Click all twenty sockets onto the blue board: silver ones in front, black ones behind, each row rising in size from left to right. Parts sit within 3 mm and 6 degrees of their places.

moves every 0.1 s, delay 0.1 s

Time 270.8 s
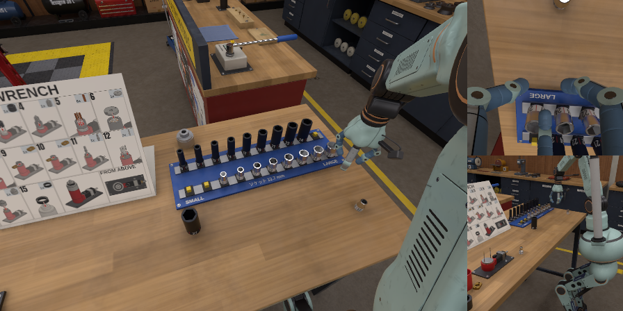C549 R583623351500600501401500516045t500469647i526515646m474515646e554515283

R506505471499517500500
R506505471499517500500
R506506471500517500500
R506506470500513500500
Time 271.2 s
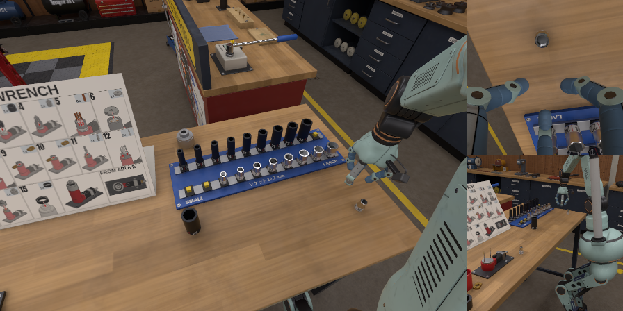C549 R585625338500600501409499540045t500469647i526515646m474515646e553512276

R506506471499508500500
R505504476
R504503482
R502502490
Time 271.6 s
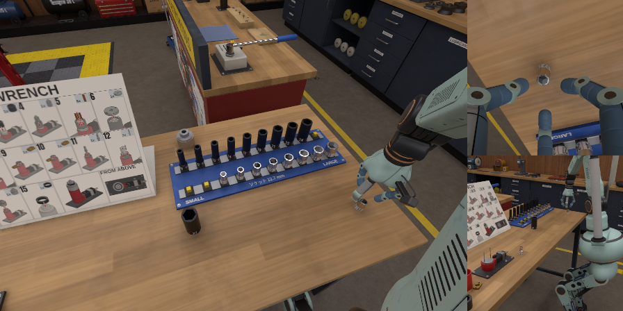C549 R588627327500600501413499550045t500469647i526515646m474515646e551510271

hold
hold
hold
R500506500t500512500i491495501m509495501
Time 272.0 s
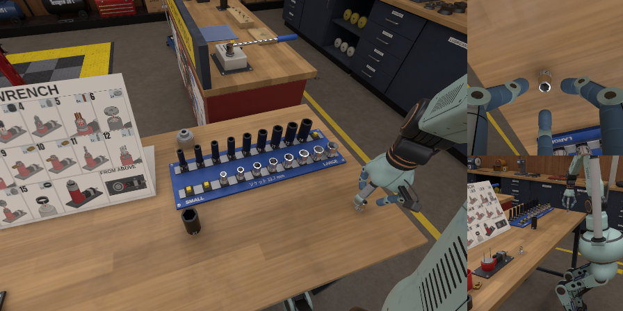C549 R588628325500600501413500550045t500469647i526515646m474515646e551509269

R500511499
R500513499t500513500i490495500m510494500
R500513499500500499500i494497499
R500511500t500506498i492496497m508496497
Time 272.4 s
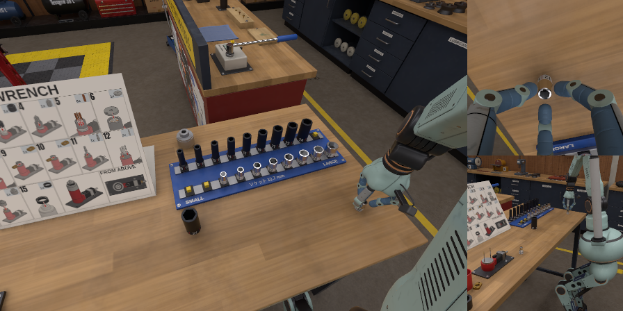C549 R588632325500600500413500550023t500482647i518510647m483510647e552510272

R500509501t500505500i496498500m504498500
R499505500i497498500m504498500
Rt500502499i498499499m502499499
R500501500t500508495i489494493m511493493
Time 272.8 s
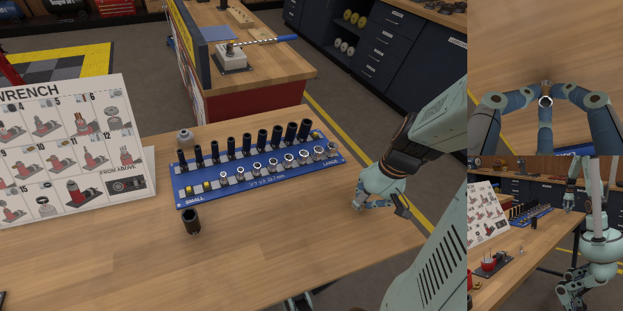C549 R588635325501600500413500550015t500486647i514508647m487508647e553511274

Rt500512492i484491489m516491489
Rt500510495i488493493m512493493
Rt500509495m513493493
Ri489492494
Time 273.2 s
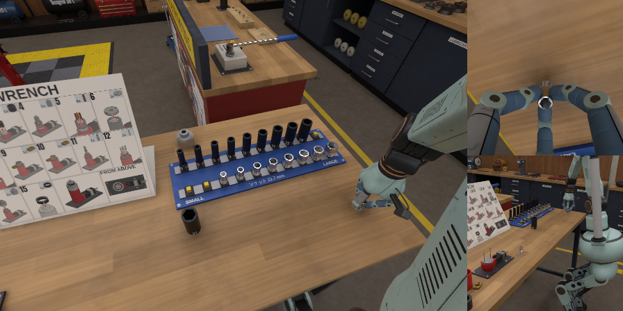C549 R588636325501600500413500550012t500487645i512508645m488507645e553511274

hold
hold
R496492500
R489484501
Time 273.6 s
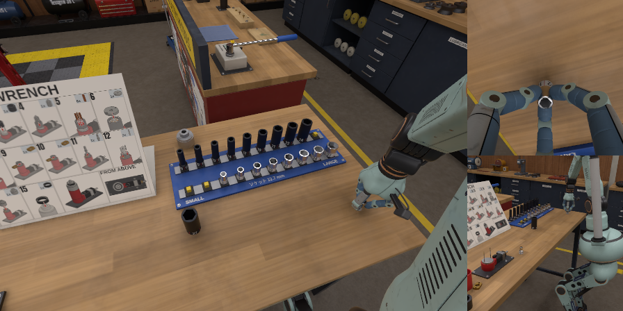C549 R588635325501600500413500550012t500487645i512507645m488506645e553511274

R475482503
R461483506
R452486507500498500500t500511494i486492492m515493491
R450489507500497500500t500513493i484490490m517492489
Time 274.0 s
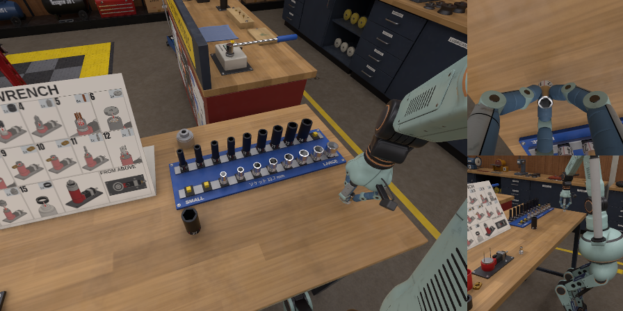C549 R575628327501600500413501549012t500487645i512507645m488506645e548509267

R448491507500496501500t500515492i482489488m519490488
R448492507500496501500t500514492
R447492507500497501500
R448492507500497501500
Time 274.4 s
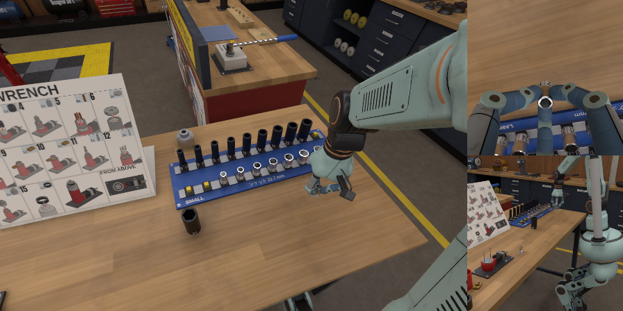C549 R553624330502600500411502545011t500487645i512507645m488506645e546508262

R448492507500497502500
R448493507500497502500
R448493508500496501500
R448492508499496501500
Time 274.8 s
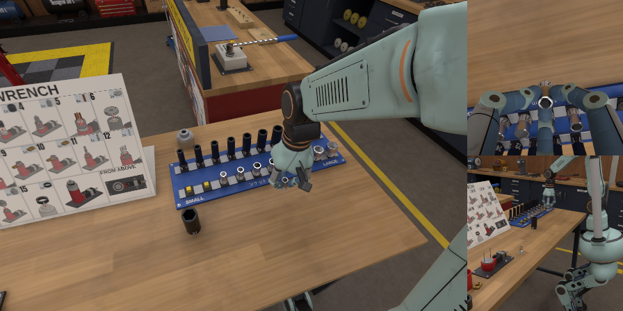C549 R531621333502600501409502541011t500487645i512507645m488506645e545508262

R447492508500496501500
R448493507500497501500
R448493507500497502500
R447494507500497502500
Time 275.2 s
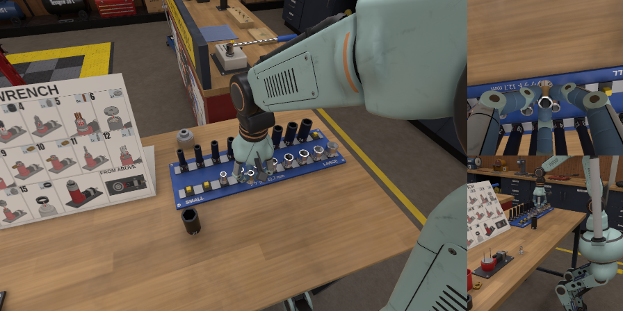C549 R508617336502600500407502536011t500487645i512507645m488506645e541509268

R447497507500497501500
R448502508
R457512507
R469520505
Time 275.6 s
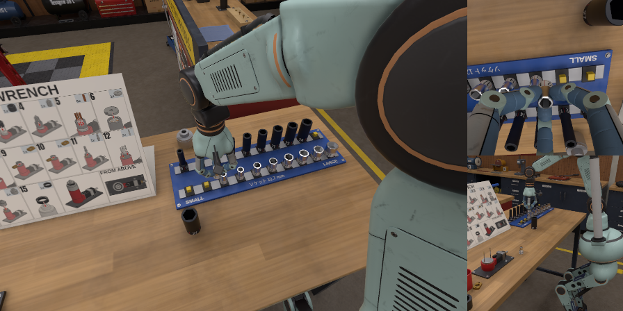C549 R486617339502600501405502533011t500487645i512507645m488506645e534513276

R483521502
R494518501500499501500
R500510500t500511494i486490491m516493490
R501503500t500509496i489492493m513495493
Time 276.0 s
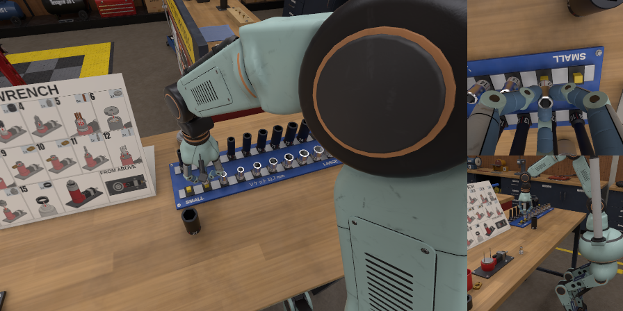C549 R480625340502600500405501532011t500487645i512507645m488506645e527517282

R500500500
hold
hold
R500502500499500499500
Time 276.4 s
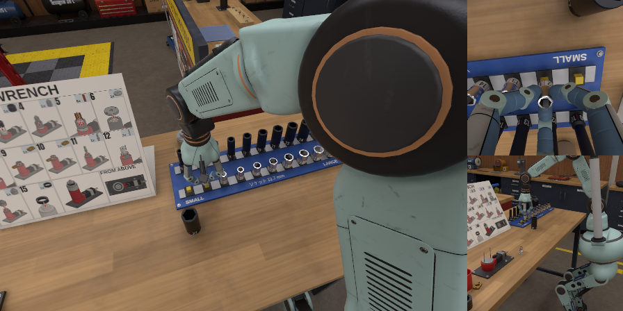C549 R480626340501600500405501532011t500487646i512507645m488507645e527518282

R501504500498500498500
R501505501
R501505500
R500505500
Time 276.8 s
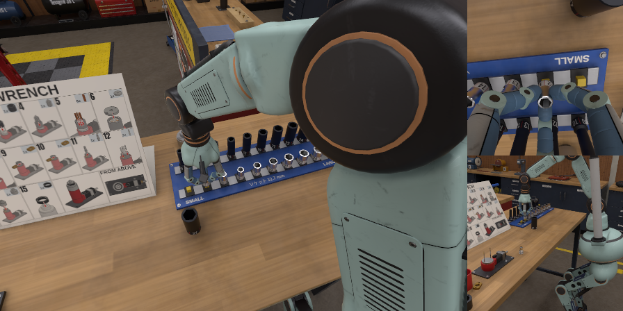C549 R480627340503600499405503532011t500487646i512507645m488507645e526519284

R500506500
R500506500
R500507500t500511494i487491492m514493492
R500508500t500513493i485490490m516492490
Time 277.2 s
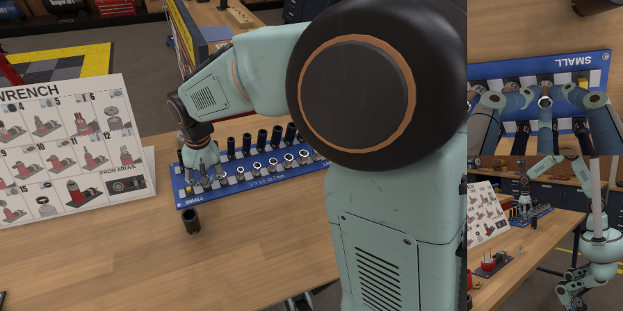C549 R480629340503600499405503532011t500487645i512507645m488507645e525519285

R500509500t500514492i483489488m518491488
R500510500i483489489
R500511500m518491489
R500510500i482490489m518490489
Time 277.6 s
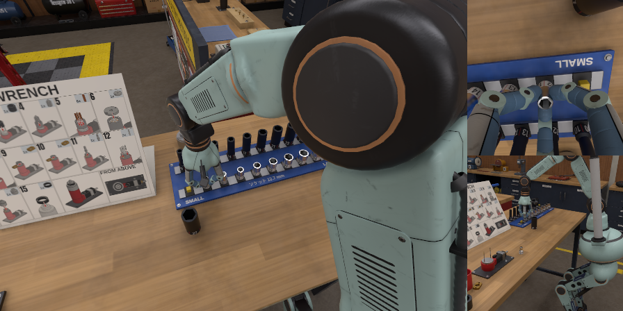C549 R480631340503600499405503532011t500487645i512506644m489506644e525520285

R500513500
R499500501
R500500500
hold
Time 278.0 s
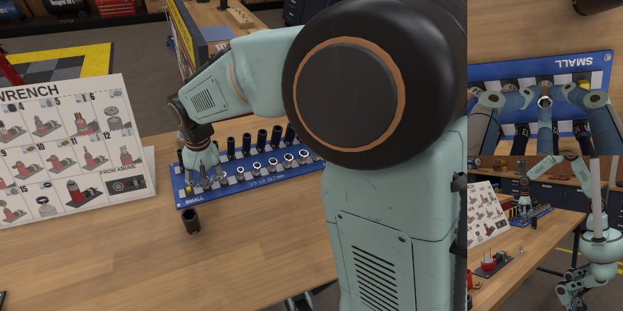C549 R480631340503600499405503532011t500486645i512506644m489506644e525520285

R500501500
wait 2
R500499500
R500498499
Rt500513494i485492491m515492491
R500498500t500514493i483491490m517491489
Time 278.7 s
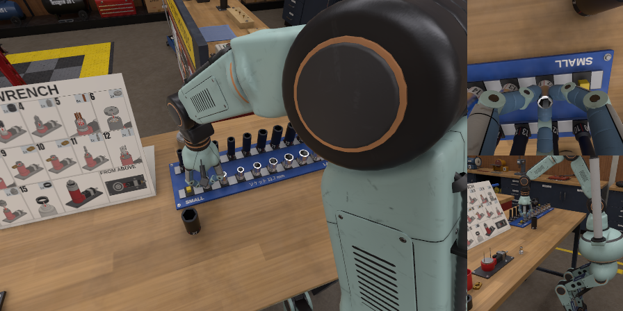C549 R480630340503600499405503532011t500487645i512506644m489506645e525520285

Rt500515492i482490489m518490488
hold
Rt500511494i486492492m514492492
Rt500504498i495497497m505497497
R500497500500500501500t500499500i501501500m499501500
R500490500t500497500i503502500m497502500
R499481498501500501500t500495500i504503500m496503500
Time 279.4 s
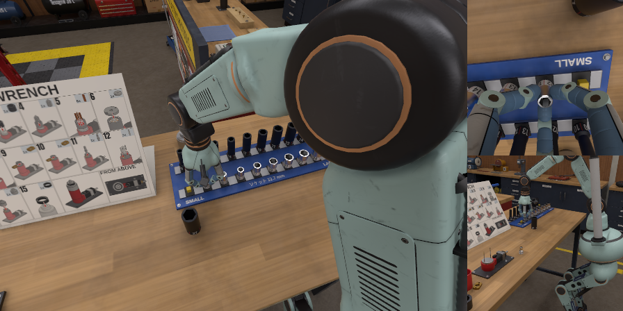C549 R480630340502600499405503532014t500485646i513507645m487507645e525519285

R492473490501500501500t500488500i511506500m489506500
R482472482500501501500i509505501m491506501
R473481473500502501500m493504501
R466492466500503501500t500497501i503502501
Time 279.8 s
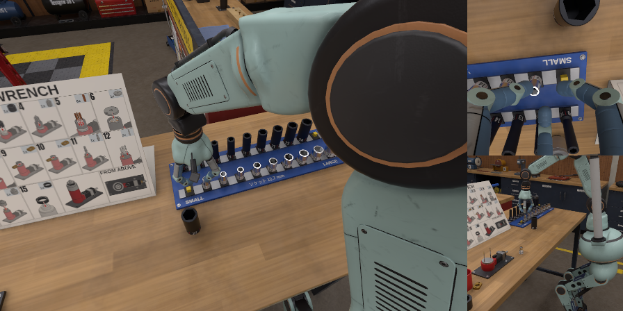C549 R475619335501600500405501533035t500474646i522513645m478512646e528516280

R464500464500503501500m498501501
R464504465500503501500
R463505464499503500500
R463505464499503500500
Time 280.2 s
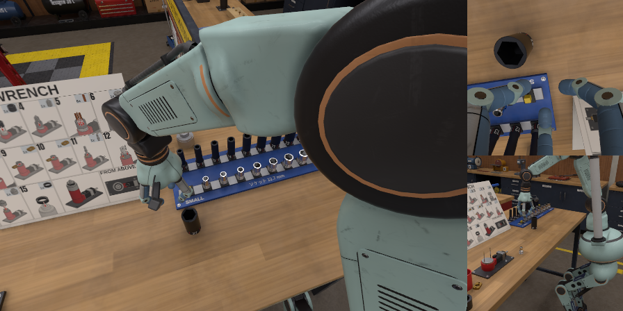C549 R459619320500600501407500537039t500472647i524514646m476514647e524516276

R463506464500503501500
R463506464500503501500
R463506464499503501500
R463505465499503501500
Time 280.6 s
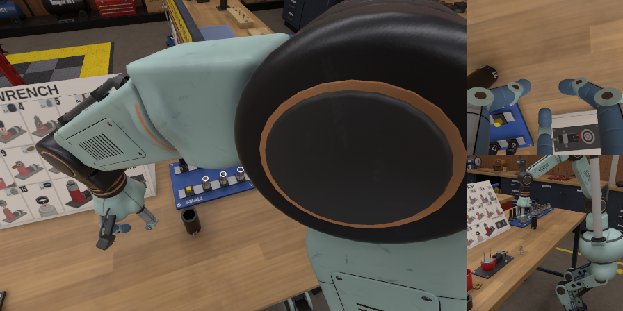C549 R443621304501600501409500541040t500472647i524514646m476514647e516518274

R464505465499503501500
R464505464499503501500
R463505463500503500500
R463505463500503500500
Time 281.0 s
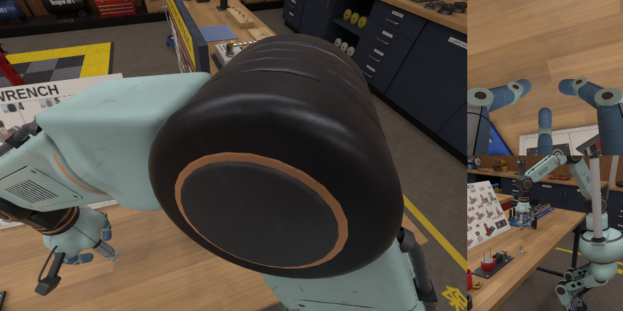C549 R427623288500600500411500546040t500472647i524514646m476514647e505522271

R464506464499503501500
R464506464499503501500
R463505464
R463505465500501501500
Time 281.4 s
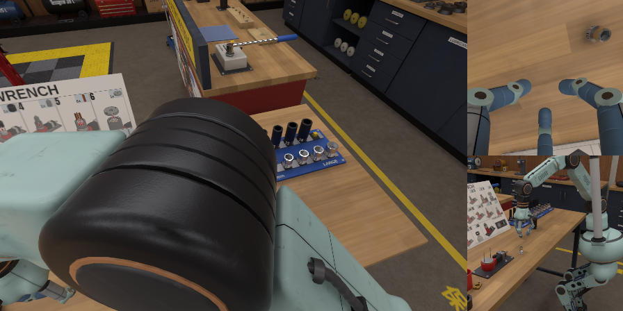C549 R411626272501600500413501549040t500472647i524514646m476514647e493529265

R467505468
R472504472
R479503479
R486502486
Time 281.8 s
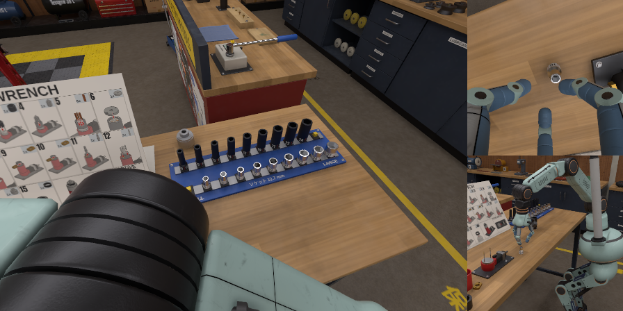C549 R398627259500600500413500550040t500472647i524514646m476514647e482538259

R493501493
hold
hold
hold
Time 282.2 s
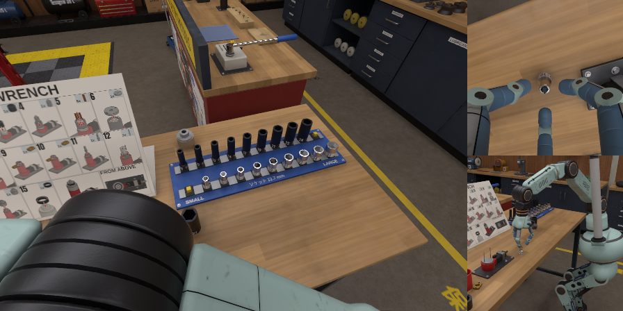C549 R395628257500600500413500550040t500472647i524514646m476514647e479541257

R500507501t500512500i491495501m510494500
R500515502
R500519502t500513500i490494500m511494500
R500517501m505497499
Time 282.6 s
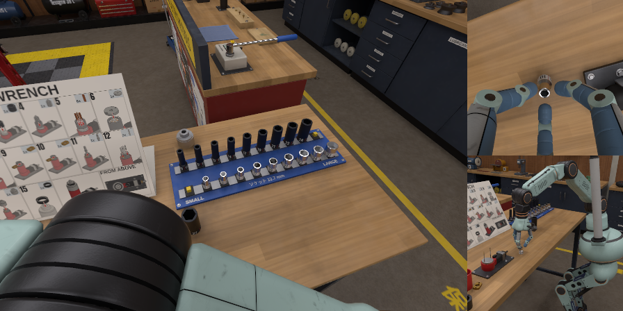C549 R395632257500600500413500550022t500482647i518510647m484509647e478541257

R500510500t500505500i494497500m505497500
R500504500t500503499i497498499m503498499
Rt500508496i490494495m510494495
Rt500514492i483490489m517490489
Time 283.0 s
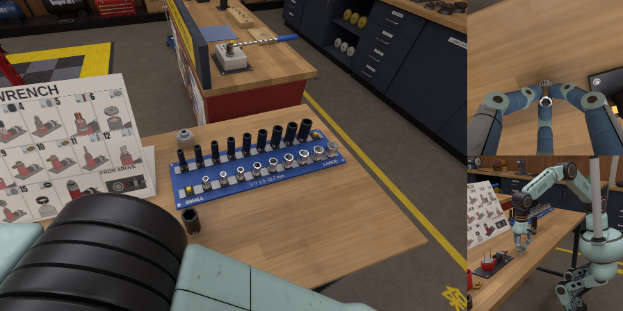C549 R395636257500600500413500550012t500487647i513507647m488507647e477543257

Ri483490489m517490489
Ri484491490m516491490
Rm517490489
Rt500513493i483490489
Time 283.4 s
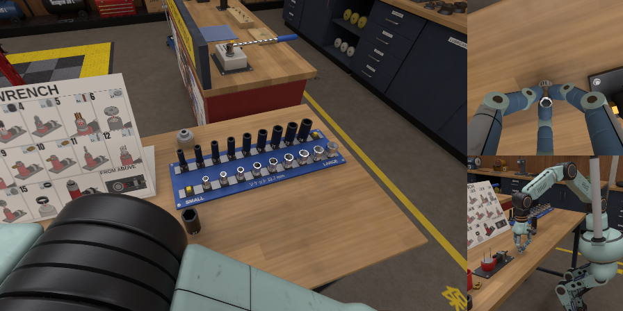C549 R395636257500600500413500550009t500489646i511506646m489506646e477543257

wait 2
R504492503t500515492i480489487m520488487
R508484509t500515491i480488486m521488486
R519483520500503500500
R529485531500505500500
